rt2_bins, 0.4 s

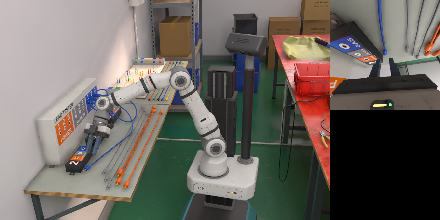R 418 -492 72, 64 -8 -76, 12 99 0, 25. Base. Camera 1663 315 897, -86 -31 -41, -31 95 -5

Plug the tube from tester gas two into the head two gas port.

0 136 129 114 127 215 124 224 128 128 128
